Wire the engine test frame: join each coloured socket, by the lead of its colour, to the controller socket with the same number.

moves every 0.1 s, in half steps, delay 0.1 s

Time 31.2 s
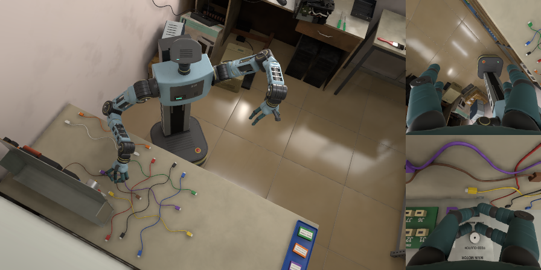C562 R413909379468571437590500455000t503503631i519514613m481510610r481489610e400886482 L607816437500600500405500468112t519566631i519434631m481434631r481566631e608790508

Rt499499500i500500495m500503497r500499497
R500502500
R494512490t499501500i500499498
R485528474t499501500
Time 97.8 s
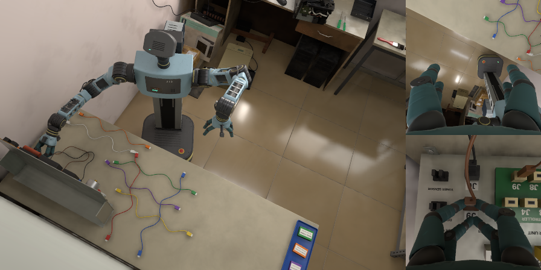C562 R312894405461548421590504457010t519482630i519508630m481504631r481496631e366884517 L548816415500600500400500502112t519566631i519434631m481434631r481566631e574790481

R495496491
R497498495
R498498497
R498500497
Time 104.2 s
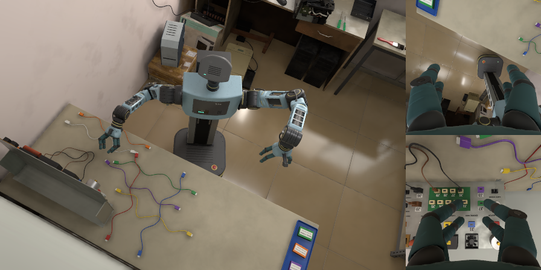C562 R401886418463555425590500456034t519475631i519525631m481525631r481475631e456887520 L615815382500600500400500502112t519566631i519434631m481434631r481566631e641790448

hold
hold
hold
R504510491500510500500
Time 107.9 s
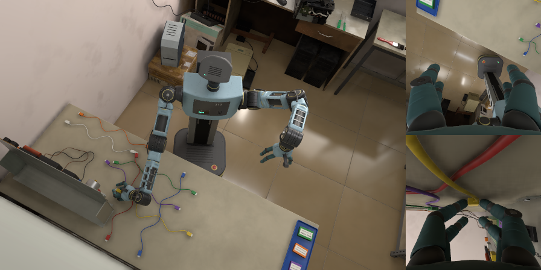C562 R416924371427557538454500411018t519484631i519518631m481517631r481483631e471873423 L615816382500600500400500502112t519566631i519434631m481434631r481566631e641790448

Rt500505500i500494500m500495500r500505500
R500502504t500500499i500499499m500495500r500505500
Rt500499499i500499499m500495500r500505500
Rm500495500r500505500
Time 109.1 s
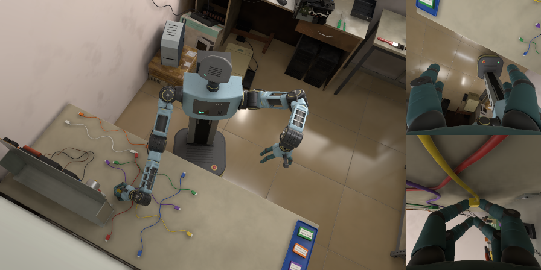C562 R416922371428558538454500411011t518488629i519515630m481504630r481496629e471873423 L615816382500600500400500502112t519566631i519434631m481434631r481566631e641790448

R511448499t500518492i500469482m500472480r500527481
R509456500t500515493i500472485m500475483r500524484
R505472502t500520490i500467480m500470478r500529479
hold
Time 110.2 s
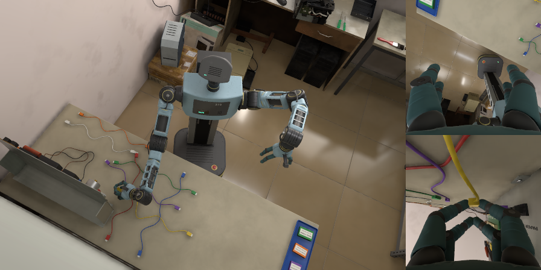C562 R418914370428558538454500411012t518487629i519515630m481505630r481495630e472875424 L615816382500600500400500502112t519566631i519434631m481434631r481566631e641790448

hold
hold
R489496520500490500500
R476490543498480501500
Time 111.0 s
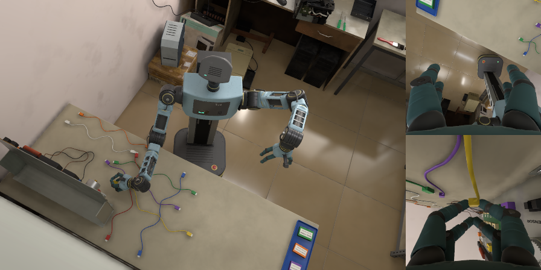C562 R410911382421558521474499404011t518487629i519515630m481505630r481495630e469892441 L615816382500600500400500502112t519566631i519434631m481434631r481566631e641790448

R417470634501432506500t500532479i500453459m500458456r500542457
R411468626501432506500t500534476i500451453m500456450r500544451
R398468613501432506500t500533477i500452455m500457453r500543454
R388470598501432506500t500528482i500456464m500461462r500539463
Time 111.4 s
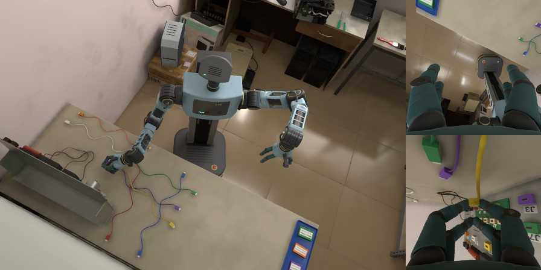C562 R396907403418557488513499401011t518488629i519515630m481504630r481496629e460902475 L615816382500600500400500502112t519566631i519434631m481434631r481566631e641790448

R375472584499432507500t500523487i500461473m500465471r500534472
R367474570498432505500t500518491i500468480m500472479r500528480
R366476551498432504500t500521489i500464476m500468475r500531476
R369480528498432504500t500525486i500460471m500464469r500536470
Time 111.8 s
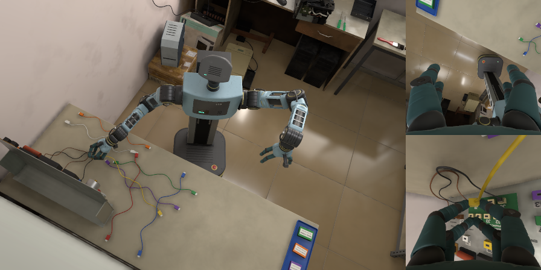C562 R375903415428554457552500414011t518488629i519515630m481505630r481495629e451895502 L615816382500600500400500502112t519566631i519434631m481434631r481566631e641790448

R382486486495432503500t501528483i500456465m500461463r500539464
R396494446495434503500t501531480i500453459m500458457r500542458e388388481
R412506414495438503500t500534476i500451452m500456450r500544451e396410430
R424520403497446502500e416442389
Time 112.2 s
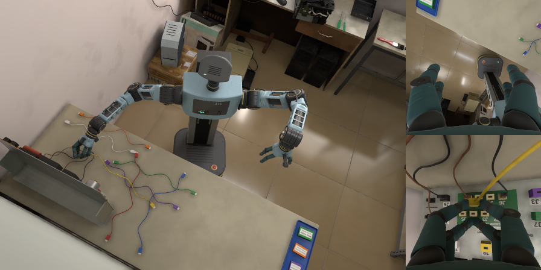C562 R356902410451553431581500442011t519488629i519515630m481504630r481495629e434877509 L615816382500600500400500502112t519566631i519434631m481434631r481566631e641790448

R442534418497462502500
R460546442t500533477
R478554464
R489554476500498500500
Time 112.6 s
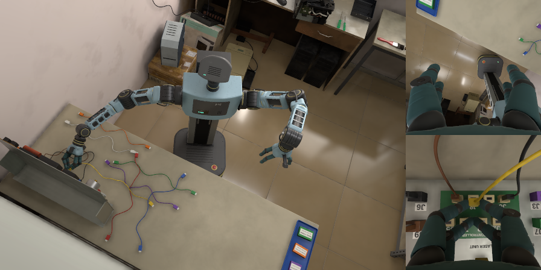C562 R347908396466550421592500460011t518488629i519515630m481504630r481496629e424870492 L615816381500600500400500502112t519566631i519434631m481434631r481566631e641790448

R495540487
hold
Rt500532478i500452455m500457453r500543454
Rt500528484i500456464m500461463r500539464
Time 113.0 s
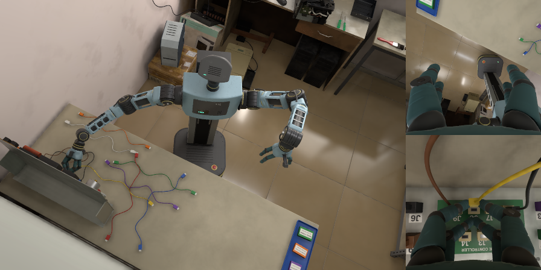C562 R346914394466550420592500461011t519488629i519515630m481504630r481496629e424873484 L615816382500600500400500502112t519566631i519434631m481434631r481566631e641790448

R504500502t500523488i500461472m500465471r500534472
Rt500518492i500467480m500471479r500528480
R502494499t500515494i500472484m500475483r500524484
R498484492499496498500
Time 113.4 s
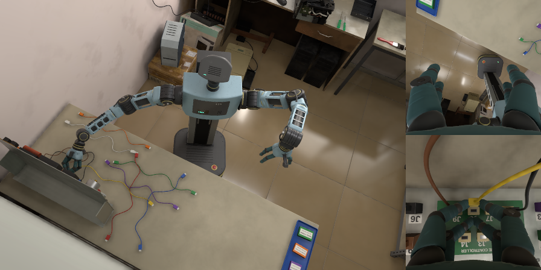C562 R346914394466551421592500461012t519487629i519515630m481505630r481495629e424873484 L615816382500600500400500502112t519566631i519434631m481434631r481566631e641790448

R497478486498496497500
R495480482498496497500
R493486483498498497500
R494492485
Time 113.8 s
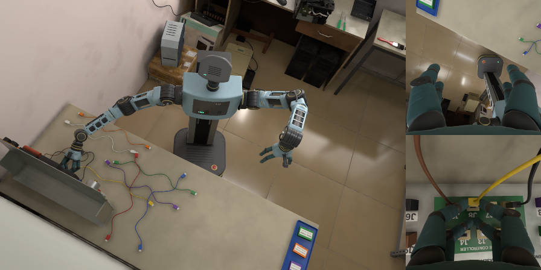C562 R345912391469551420593498463012t519487630i519515630m481505630r481495630e424872481 L615816382500600500400500502112t519566631i519434631m481434631r481566631e641790448

R494494490
R498498492
hold
R499498498t500519491i500470482m500472480r500527481
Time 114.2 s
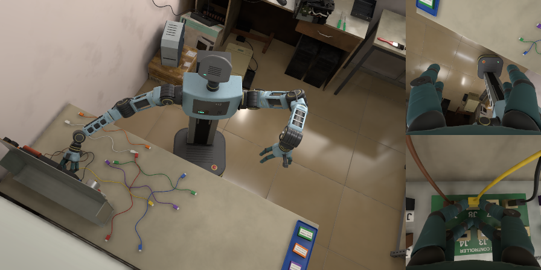C562 R344911389470550419593497463012t519486630i519514630m481505630r481495630e423871477 L615816382500600500400500502112t519566631i519434631m481434631r481566631e641790448

R499498498t500523488i500465477m500468475r500532476
Rt500526485i500461472m500464469r500536470
Rt500530482i500457466m500461463r500539464
Rt500532479i500454460m500458457r500542458
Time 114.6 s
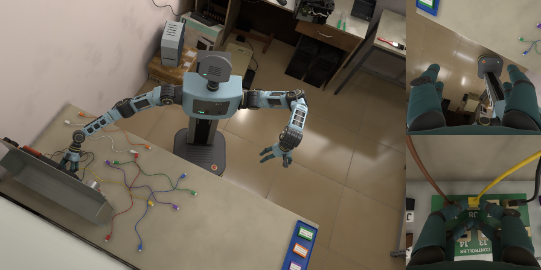C562 R344911389470551419593497463011t519487630i519514630m481504630r481495629e423870476 L615816382500600500400500502112t519566631i519434631m481434631r481566631e641790448

R502498499500500500500t500535475i500452453m500456450r500544451
hold
Rt500534476
R498500497
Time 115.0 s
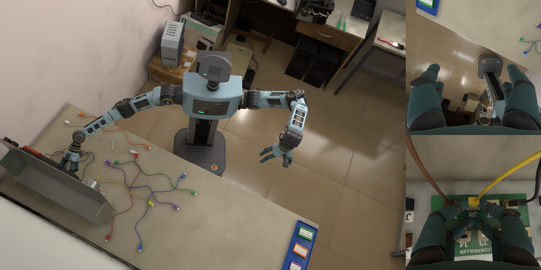C562 R344911389470551420593497463010t519487629i519514630m481504630r481496629e423870476 L615816382500600500400500502112t519566631i519434631m481434631r481566631e641790448

R497500490498498501500
R492502486497498502500
R491504480
R493504483497498502500
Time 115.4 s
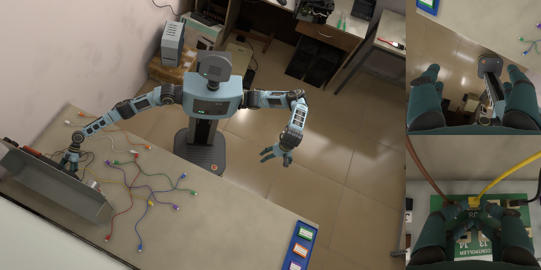C562 R343911388470550419593497464010t519489628i519515630m481504630r481496629e423870473 L615816382500600500400500502112t519566631i519434631m481434631r481566631e641790448

hold
hold
R495504487
hold
hold
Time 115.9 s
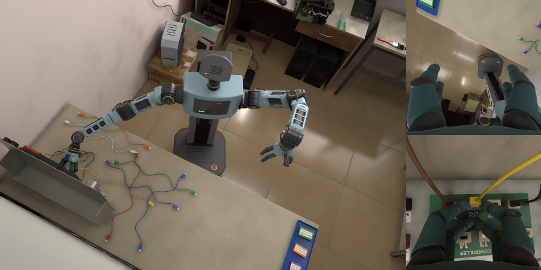C562 R343911388470550419593497464010t519490627i519516630m481504630r481496629e423869470 L616816383500600500400500502112t519566631i519434631m481434631r481566631e641790448

hold
R491502484497496502500
R492502482497492502500
R492502482
hold
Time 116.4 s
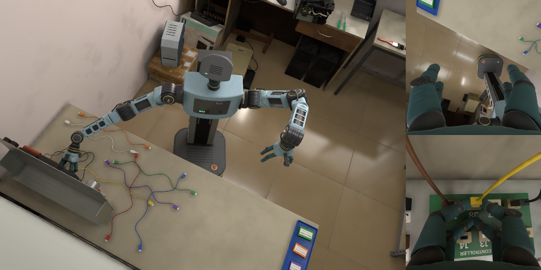C562 R343911388471550418594497465010t520491626i519517631m481504630r481496629e423868468 L616816383499600500400499502112t519566631i519434631m481434631r481566631e641790448

hold
Rt499528481
hold
hold
R498504492498498501500
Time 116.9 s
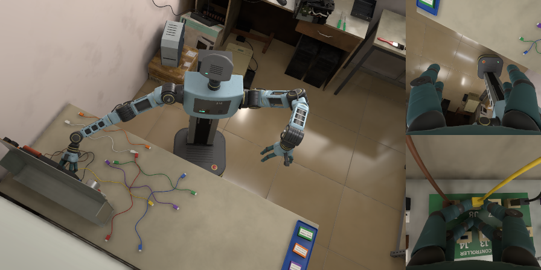C562 R343911388472550418594497466010t520493626i519518631m481504630r481496629e423867466 L616816383499600499400499502112t519566631i519434631m481434631r481566631e641790448

R503502501498500501500
R509502511499502503500
R515500519501504502500e498514570
R519502526501504502500e499508567
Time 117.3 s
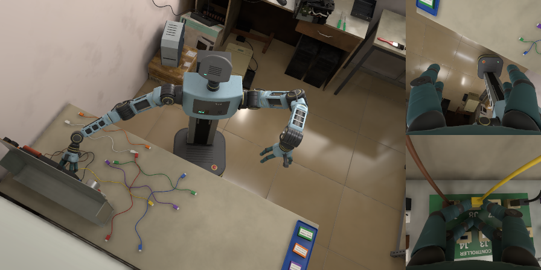C562 R343911388471550419594497465010t519491627i519518631m481504630r481496629e423869471 L615816382500600500400500502112t519566631i519434631m481434631r481566631e641790448

R521504529501504502500t499530478i500449453
R521508529502504503500
R517514522503504505500t500527483i500452462m500459459r500541460
R510514513t500522487i500457470m500463468r500536469
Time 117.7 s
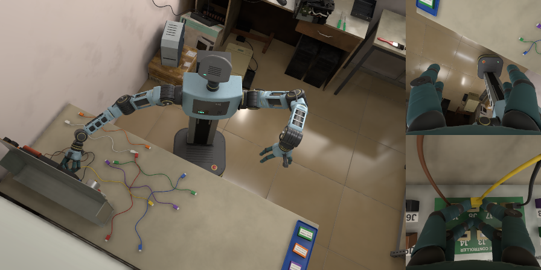C562 R346913393468551420592499462010t518491627i519517631m481504630r481496629e423870482 L615816382500600500400500502112t519566631i519434631m481434631r481566631e641790448

Rt500518491i500463478m500469476r500531477
Rt500513495i500470485m500475483r500524484
hold
R504496502
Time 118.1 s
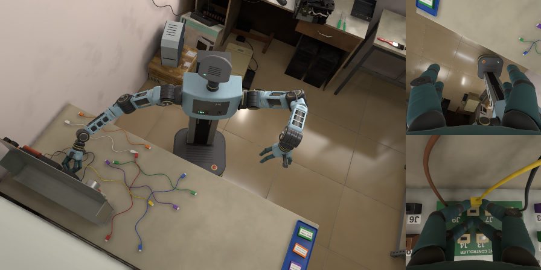C562 R346914394467551421592500461012t519490628i519517631m481505630r481495629e424871484 L615816382500600500400500502112t519566631i519434631m481434631r481566631e641790448

Rt500516492
Ri499472486
hold
hold
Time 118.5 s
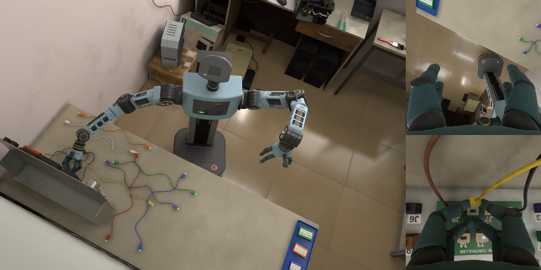C562 R346914394467551421592500461012t519489628i519517631m481505630r481495629e424871484 L615816382500600500400500502112t519566631i519434631m481434631r481566631e641790448

hold
R503496501
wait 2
R504498502i499472486
Ri499472486
Ri499472486
Ri499472486
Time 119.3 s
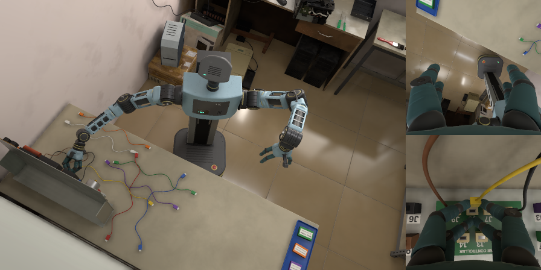C562 R347914394467551421592500461012t519489628i519517631m481505630r481495629e424871485 L615816382500600500400500502112t519566631i519434631m481434631r481566631e641790448

Ri498472486
Ri498472487
R506494510500502500500i498472487
R517488525502510499500i498472486
R533480541503520498500i498472486
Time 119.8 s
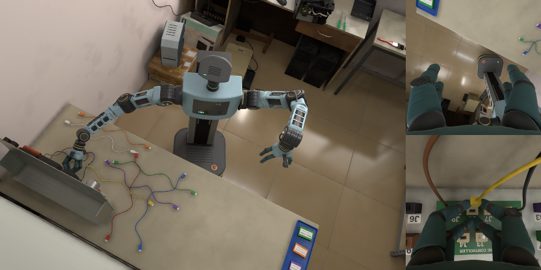C562 R347914394466552421592500461012t519490628i519517631m481505630r481495629e424871485 L615816382500600500400500502112t519566631i519434631m481434631r481566631e641790448

R554476550505530497500i498472486e502458600
R568478547504538495500t500520489i498466482m500470478r500529479e525500589
R572482533502548496500t500524485i498461476m500466472r500534473e552558556
R565488518502560499500t500528481i498455467m500460463r500539464e569598516
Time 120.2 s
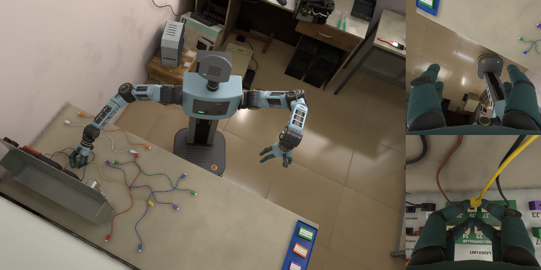C562 R355912402455555430584500445011t519490628i519517631m481505630r481495629e424867500 L615816382500600500400500502112t519566631i519434631m481434631r481566631e641790448

R560494505500568500500t500530478i499451461m500458457r500542458
R560498496500572500500t500532475i499449454m500456450r500544451
R562500492499572498500i499449455
R565500489499570498500t500531477i499448454r500543452
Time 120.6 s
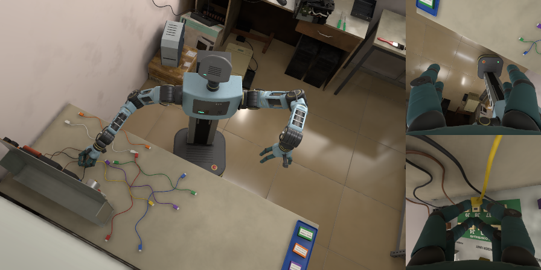C562 R365911404432556452558500418010t519492626i519518631m481504630r481496629e435883500 L615816382500600500400500502112t519566631i519434631m481434631r481566631e641790448

R565502489499570498500i499448453
R562508488500568500500i499448453
R559516490502562499500i499448453
R550528490502550499500
